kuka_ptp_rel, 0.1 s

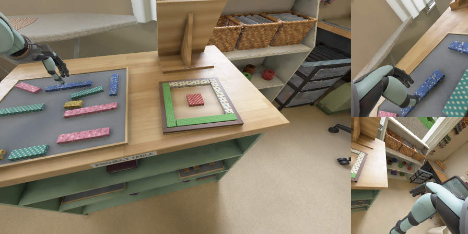R joints 152 114 -70 133 -138 151 -158, 405 -334 985, -1 10 -99, 82 -56 -7, 81, tips 13 -10 103, 18 89 104, 3 90 105. L joints 102 82 -61 83 96 -84 67, 719 384 830, 0 0 -100, -97 -24 0, 30, tips 13 -18 104, 18 -60 105, 3 -61 105. Torso joints 35. Base. Camera 325 0 1091, 64 0 -77, 0 -100 0

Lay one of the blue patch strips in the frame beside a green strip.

L: PTP_REL {A1 -1.02, A2 0.17, A3 -0.09, A4 0.66, A5 -0.81, A6 1.13, A7 0.22}
L: GRIP(28.5)
L: SET_thumb({thumb_x -0.1, thumb_y -1.0, thumb_z -0.1})
L: SET_index({index_x 0.0, index_y 1.0, index_z 0.0})
